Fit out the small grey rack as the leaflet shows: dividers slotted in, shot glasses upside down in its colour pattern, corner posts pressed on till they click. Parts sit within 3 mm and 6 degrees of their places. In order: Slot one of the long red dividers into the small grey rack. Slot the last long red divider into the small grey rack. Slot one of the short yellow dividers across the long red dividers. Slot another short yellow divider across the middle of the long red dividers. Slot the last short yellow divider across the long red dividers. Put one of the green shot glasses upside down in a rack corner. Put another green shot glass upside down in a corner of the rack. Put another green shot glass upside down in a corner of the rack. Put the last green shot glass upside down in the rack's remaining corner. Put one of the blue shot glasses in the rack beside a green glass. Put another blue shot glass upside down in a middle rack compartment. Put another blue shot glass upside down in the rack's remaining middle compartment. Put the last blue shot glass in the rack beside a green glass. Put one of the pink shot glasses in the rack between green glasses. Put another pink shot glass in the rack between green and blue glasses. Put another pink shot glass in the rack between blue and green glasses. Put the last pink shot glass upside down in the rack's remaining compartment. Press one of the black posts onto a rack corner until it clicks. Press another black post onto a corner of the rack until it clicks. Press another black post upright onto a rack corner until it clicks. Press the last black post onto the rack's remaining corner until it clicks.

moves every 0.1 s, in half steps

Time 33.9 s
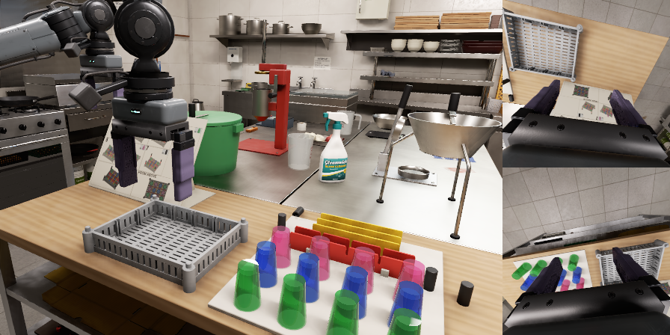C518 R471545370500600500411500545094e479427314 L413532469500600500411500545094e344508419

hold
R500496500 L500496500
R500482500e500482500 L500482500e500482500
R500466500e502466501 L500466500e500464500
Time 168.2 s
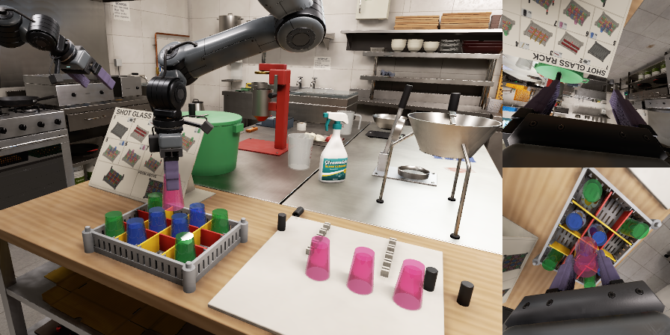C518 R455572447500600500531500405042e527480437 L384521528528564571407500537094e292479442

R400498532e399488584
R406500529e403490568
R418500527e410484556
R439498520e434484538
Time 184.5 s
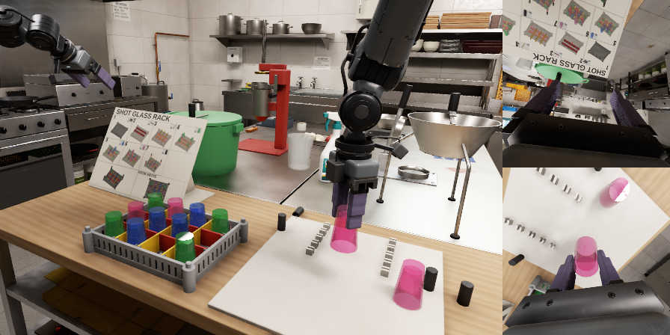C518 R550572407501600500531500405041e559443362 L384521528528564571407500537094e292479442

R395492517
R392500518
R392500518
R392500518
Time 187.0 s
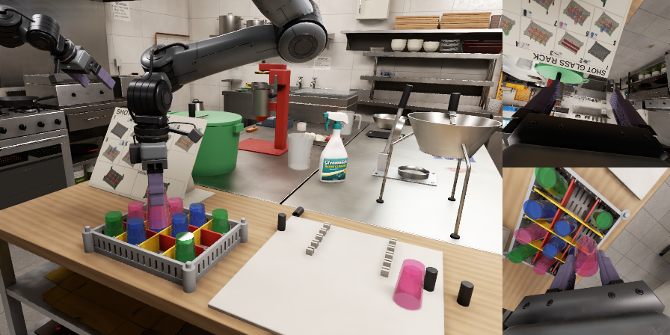C518 R455573424500600500531500405041e527485432 L384521528528564571407500537094e292479442

R499566497
R499576497502500501500e497520479
R499572497e494516487
R500558500
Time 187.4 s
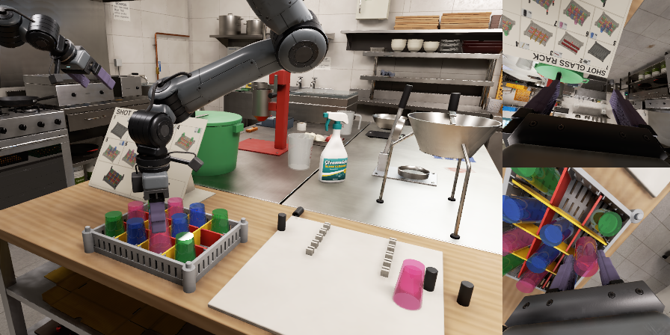C518 R455589423500600500531500405041e526489428 L384521528528564571407500537094e292479442

R499540502
R500526500500500500516
R502514501
hold
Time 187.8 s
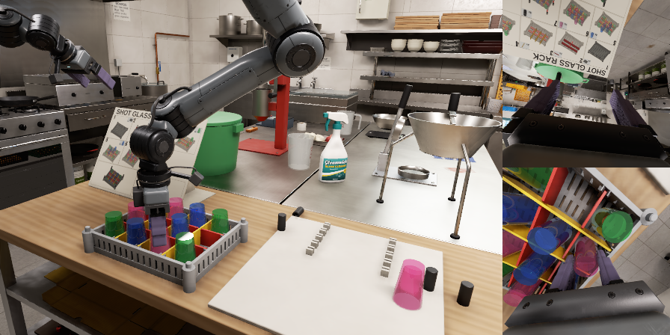C518 R455595423500600500531500405041e524491427 L384521528528564571407500537094e292479442

hold
hold
hold
hold
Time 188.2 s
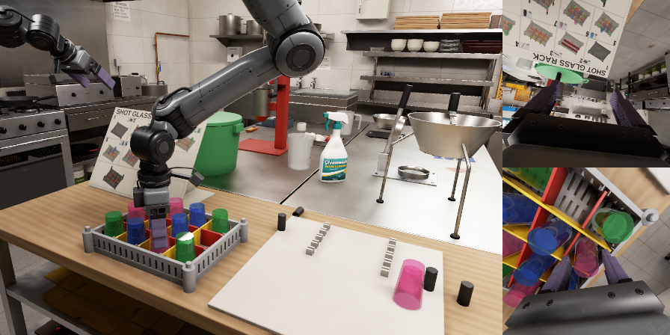C518 R455596423500600500531500405057e524491427 L384521528528564571407500537094e292479442

hold
R500494500
R503474499
R511454498500500500503
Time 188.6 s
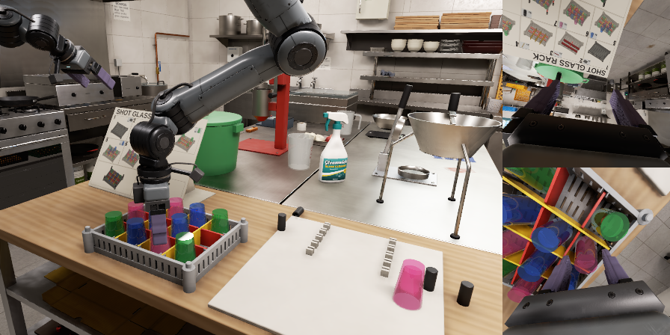C518 R455592423500600500531500405057e525490427 L384521528528564571407500537094e292479442

R539448492
R570454484e569448476
R595472479e582438456
R604490477
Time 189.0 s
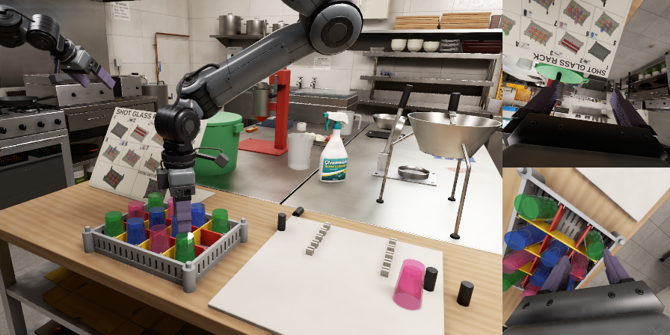C518 R472584419500600500531500405060e539480421 L384521528529564571407500537094e292479442

R605500475e580444407
R604500477e570450386
R606500477e556448386
R608500478
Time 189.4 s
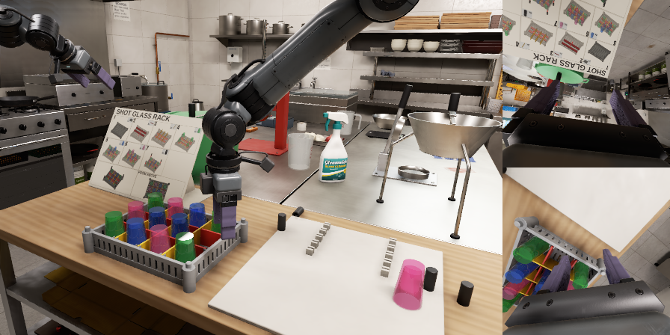C518 R495584414500600500531500405060e554469399 L384521528529564571407500537094e292479442

R607500479
R605500478e521452413
R606500477
R607500475
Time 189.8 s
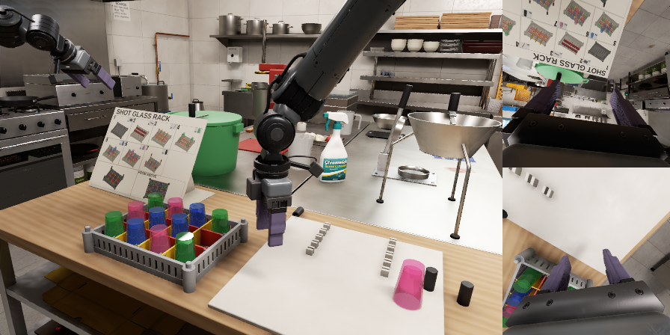C518 R518584409500600500531500405060e559457380 L384521528529564571407500537094e292479442

R607500479
R605500478
R605500478
R606500477
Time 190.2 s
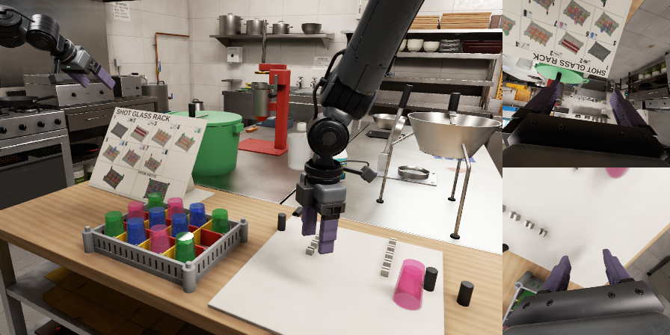C518 R542584404500600500531500405060e559450370 L384521528528564571407500537094e292479442

R605500478
R605500478
R606500477
R605500478
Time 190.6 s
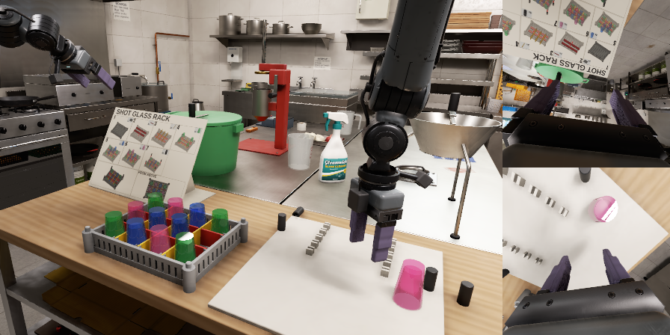C518 R565584399500600500531500405060e559447366 L384521528528564571407500537094e292479442

R598500478
R587500481
R566500486
R543500493
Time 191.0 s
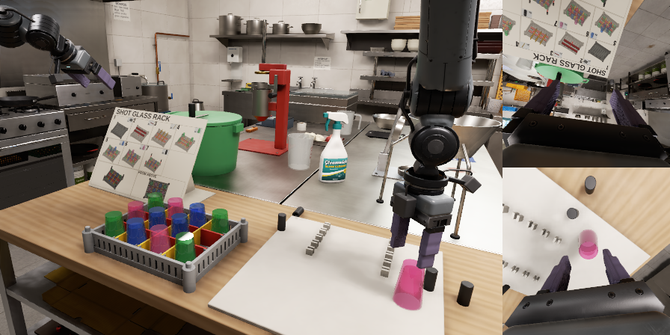C518 R582584395500600501531501405060e559447367 L384521528528564571407500537094e292479442

R519500496
R507500497
hold
hold
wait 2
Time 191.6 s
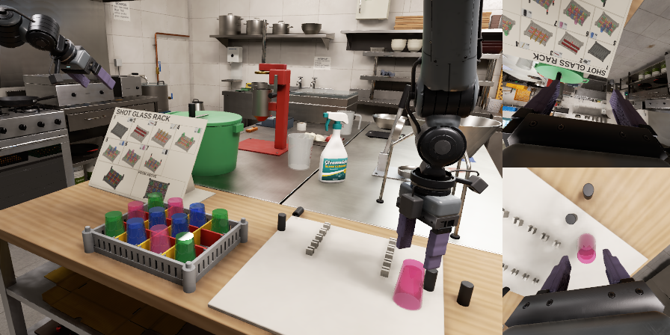C518 R584584395500600500531500405060e559448367 L384521528528564571407500537094e292479442

R496514499
R494530498499498502500e501514524
R494540498
R499540502
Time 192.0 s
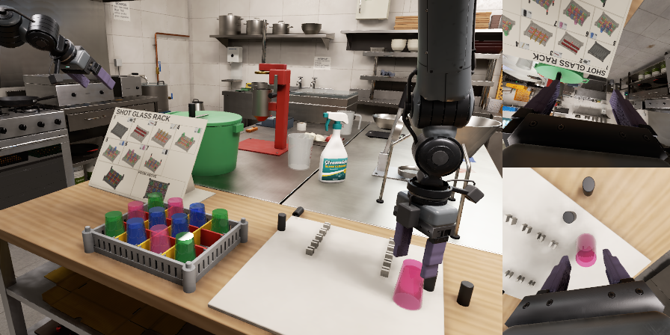C518 R583589395499600500532500405060e559451372 L384521528528564571407500537094e292479442

R498534499
R500524500
R502512501
hold
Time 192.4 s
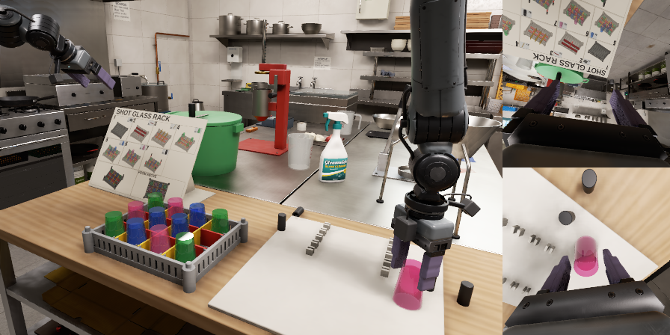C518 R583595394499600500532500405060e559456375 L384521528528564571407500537094e292479442

hold
R500500500500500500467
hold
hold
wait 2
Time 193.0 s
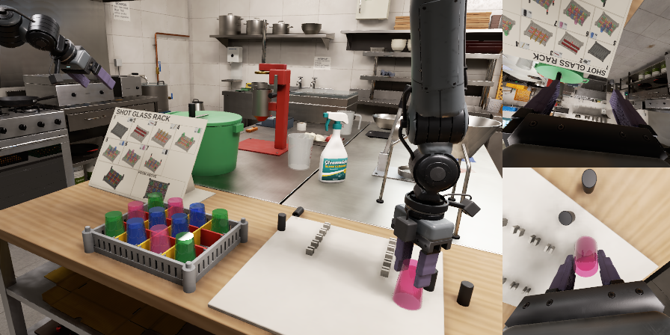C518 R583595394499600500532500405042e559456375 L384521528528564571407500537094e292479442

hold
R500496500
R500474500
R499448502
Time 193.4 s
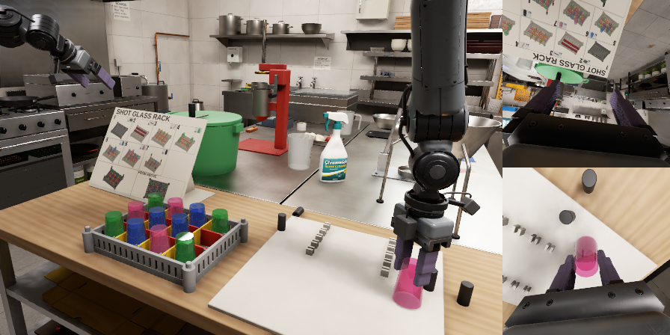C518 R582593395499600500532500405042e559454374 L384521528528564571407500537094e292479442

R494420501
R481408504500500500500
R453422517
R422446528
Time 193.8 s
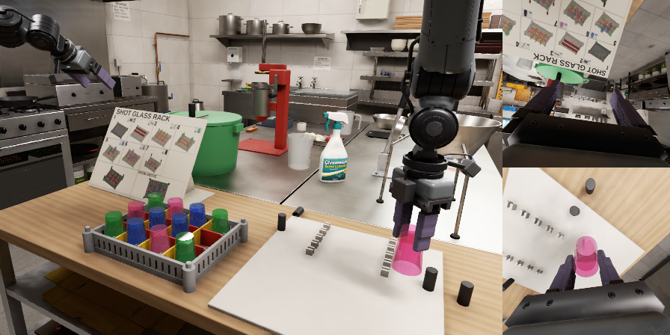C518 R578575396500600500532500405042e558442361 L385521528529564571407500537094e292479442

R403474534
R399492534
R396500534
R396500534
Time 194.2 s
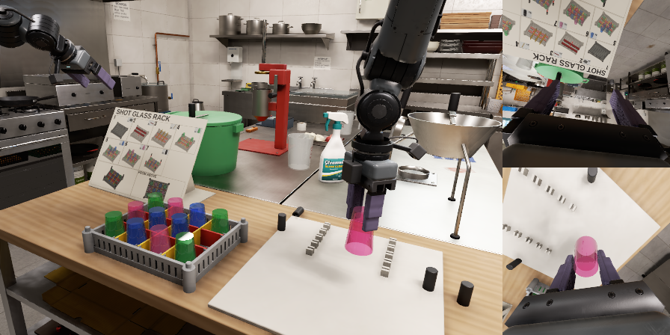C518 R556572404500600500532500405042e558441360 L384521528528564571407500537094e292479442

R396500534
R398500536
R398500536e510522554
R396500534e509526563
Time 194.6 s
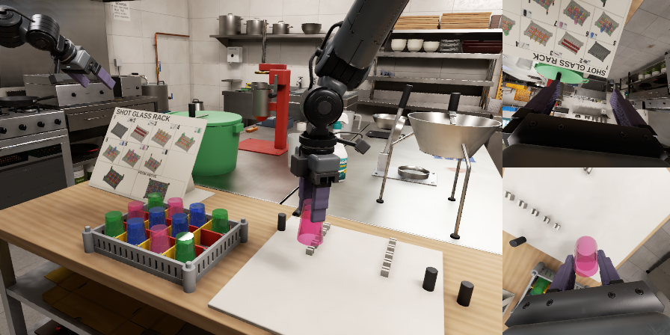C518 R533572411500600500532500405042e560446368 L384521528528564571407500537094e292479442

R398498538
R395500532
R396500534
R398500536
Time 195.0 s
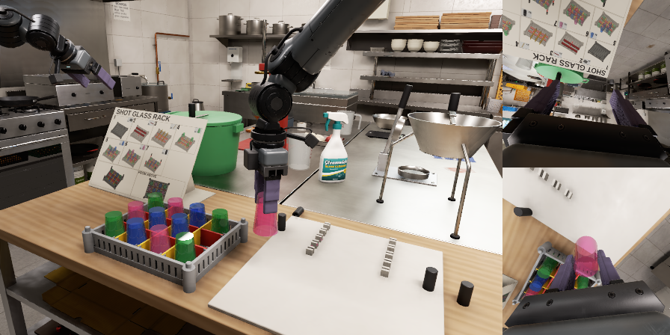C518 R511572419500600500532500405042e560455385 L384521528528564571407500537094e292479442

R398498536
R399498534e467552605
R401500533e457550606
R413500531e451546592
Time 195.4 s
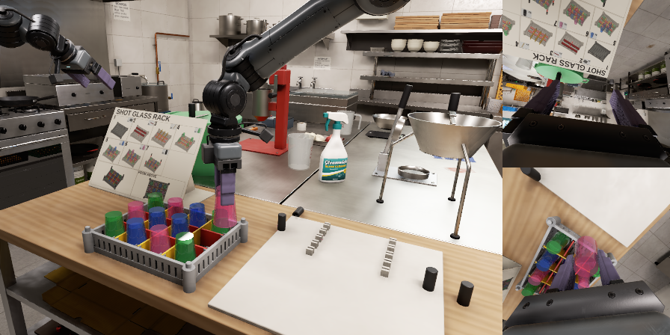C518 R489572427500600500532500405042e553466407 L384521528528564571407500537094e292479442

R435500522e459534566
R460498514
R481498507
hold
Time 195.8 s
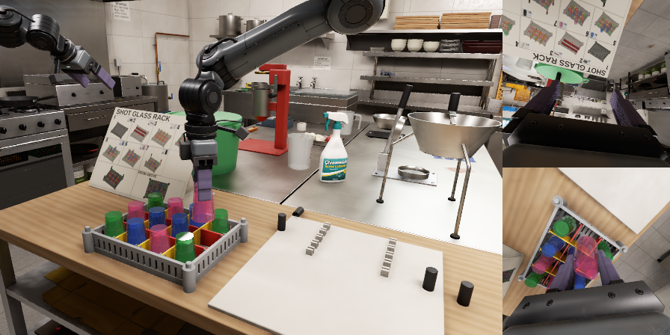C518 R478572431500600500532500405042e546472417 L384521528528564571407500537094e292479442

hold
hold
hold
R500522500
R500546500
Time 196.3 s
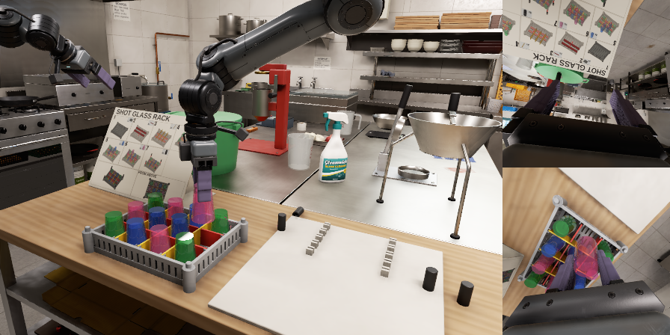C518 R478573431500600500532500405042e546472417 L384521528528564571407500537094e292479442

R498566499
R500576500
R502572501e482528498
R500560500e484522502
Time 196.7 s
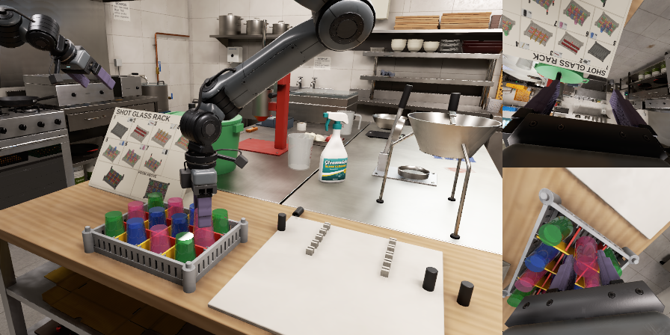C518 R478589431500600499532500405042e542479416 L384521528528564571407500537094e292479442

R502542501e488516500
R500526500502500501516e493510500
R500512500
hold
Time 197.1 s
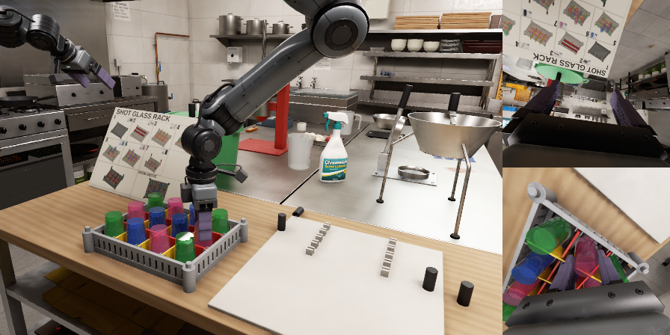C518 R478596431499600500532500405042e541482416 L384521528528564571407500537094e292479442

hold
hold
hold
R502496501
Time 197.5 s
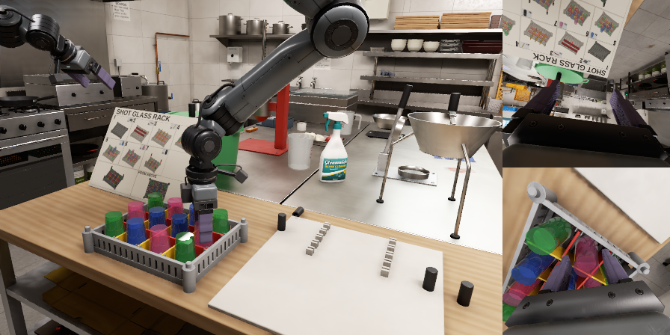C518 R478596431499600500532500405058e541482416 L384521528528564571407500537094e292479442

R503476502
R510454507500500500482
R534448525
R562454543
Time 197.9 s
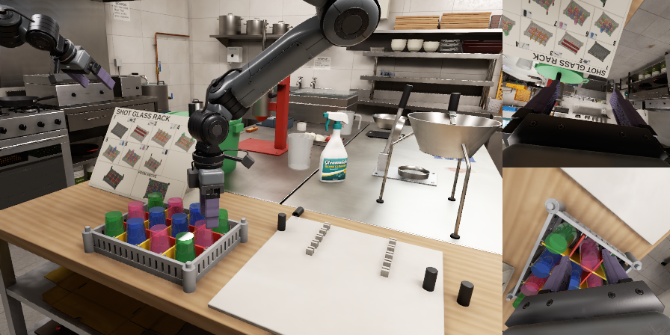C518 R483587434499600500532501405051e545477415 L384521528528564571407500537094e292479442

R582472557
R589492561498500499500
R590500564
R587500564e512470503
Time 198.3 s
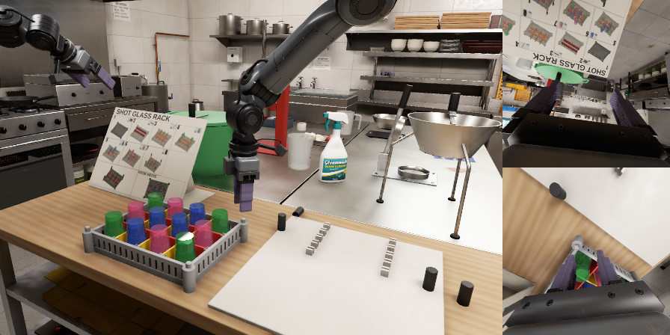C518 R503584448500600500532500405040e550468413 L384521528528564571407500537094e292479442

R590498564e509472508
R590500564e506480509
R584506558e501490510
R574510551e495496516
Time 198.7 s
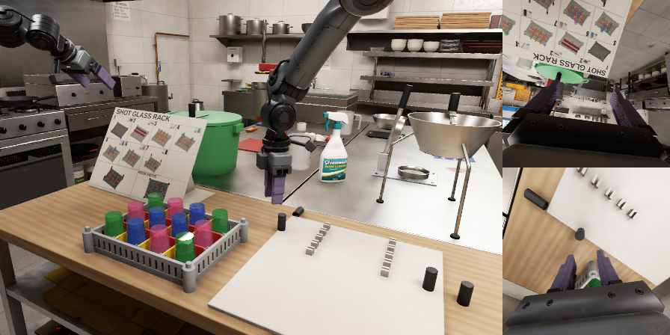C518 R522585461500600500532500405040e551464415 L384521528528564571407500537094e292479442

R549518535
R524524518
R507518504
R502506501
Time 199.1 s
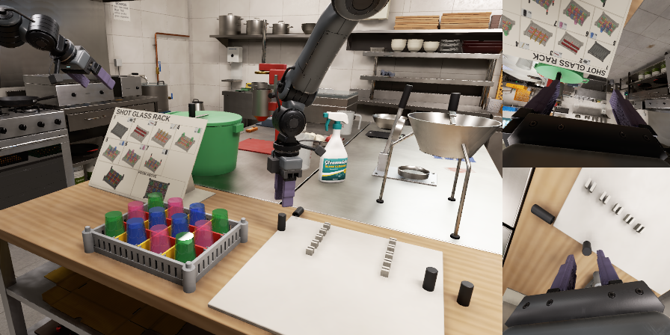C518 R527589464500600500532500405040e549465417 L384521528528564571407500537094e292479442

R500502500
hold
hold
hold
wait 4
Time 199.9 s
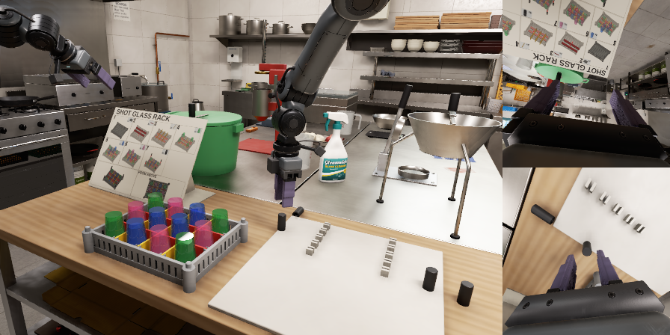C518 R527589464500600500532500405040e549466417 L384521528528564571407500537094e292479442

R498522496
R496544495501500498500
R495554497
R498552499
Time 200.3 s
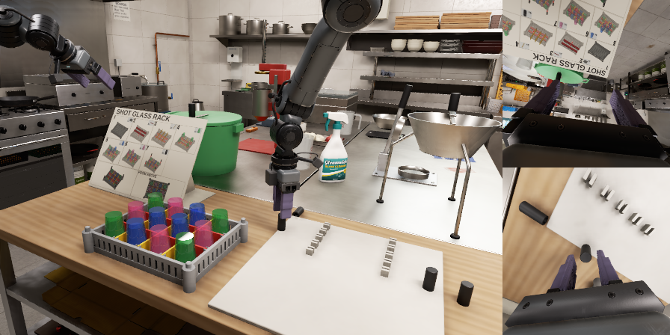C518 R526598464500600500532500405040e546471419 L384521528528564571407500537094e292479442

R500544500
R500536500
R500520500
hold
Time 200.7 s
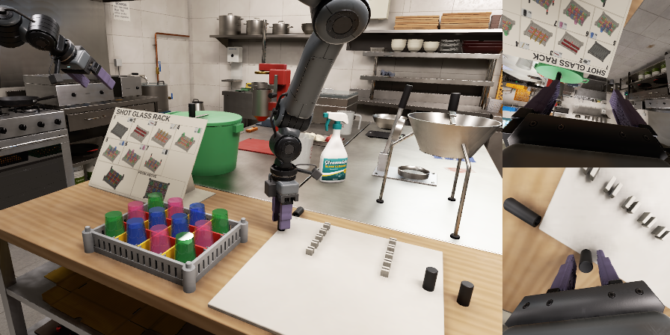C518 R526605464500600500532500405040e542476421 L384521528528564571407500537094e292479442

hold
R502500501500500500460
R500500500
hold
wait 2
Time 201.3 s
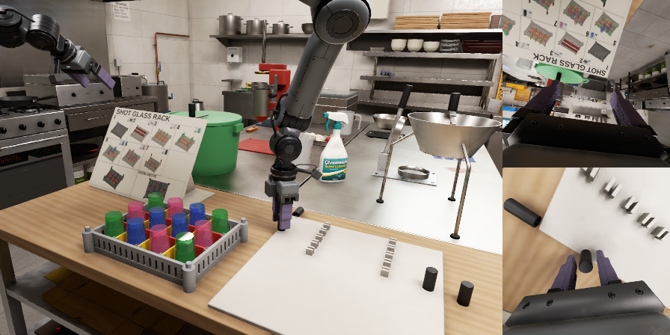C518 R526605464500600500532500405031e542476421 L384521528528564571407500537094e292479442

hold
hold
hold
R500496500
R500478500
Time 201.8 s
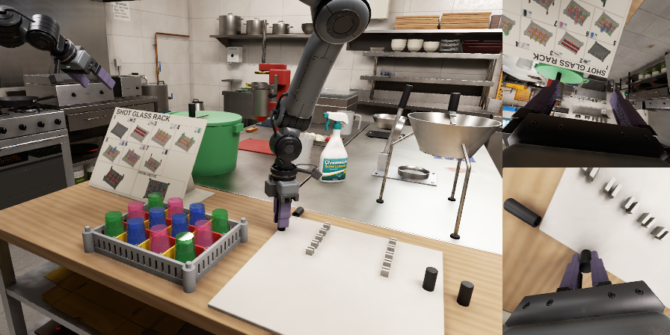C518 R526604464500600500532500405020e543475421 L384521528528564571407500537094e292479442

R500454500
R499426502e534452489
R493410503e535444487
R474420507500496500500
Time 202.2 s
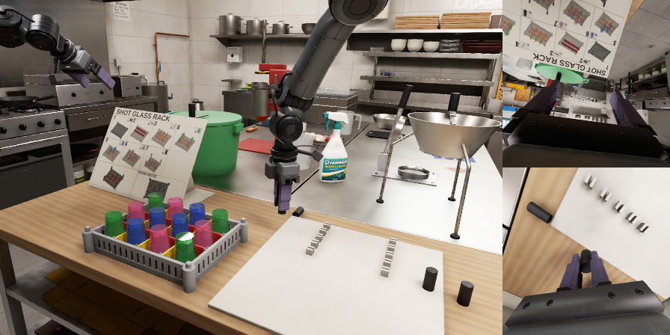C518 R526590464501600501532500405020e549466417 L384521528528564571407500537094e292479442

R450440510499488502500
R428468515497476501500
R419488518498468499500
R406498519500468500500
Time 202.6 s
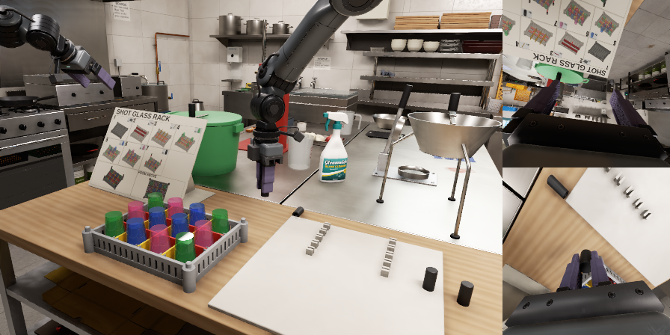C518 R512581467501600500547500412020e548464422 L384521528528564571407500537094e292479442

R400500521500468500500e458512561
R399500522500466500500
R400498525500466500500
R399500522500468500500
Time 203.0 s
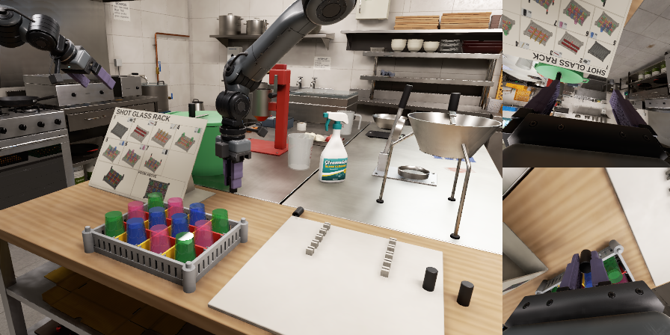C518 R490581472500600500568500426020e537467436 L384521528528564571407500537094e292479442

R400502521500468500500
R399502522500468500500
R399500522500468500500
R399500522500466500500e418506552
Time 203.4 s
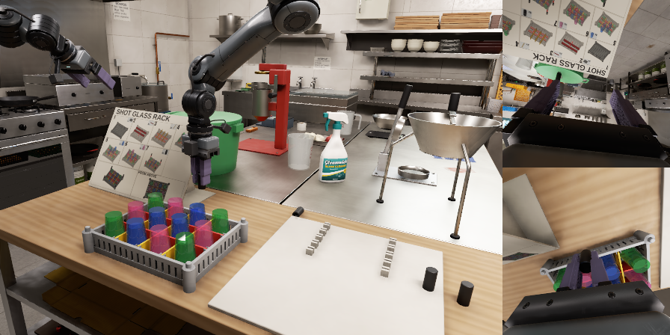C518 R468581477500600500583500445020e522471447 L384521528528564571407500537094e292479442

R400500521500466500500e413504548
R399498522500468500500e410504542
R402500522500468500500
R416500519500470500500
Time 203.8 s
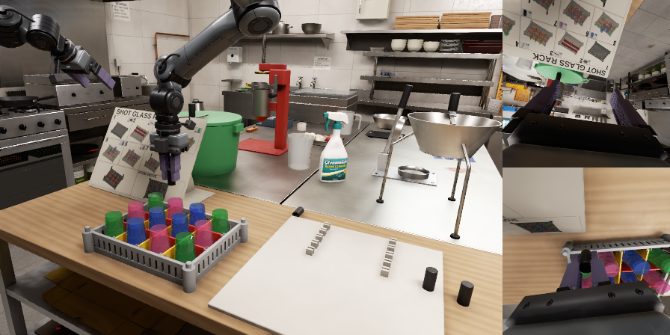C518 R446581482500600500595500468020e503472457 L384521528528564571407500537094e292479442

R434502514500474500500
R456508509500484500500
R472514506
R489510502
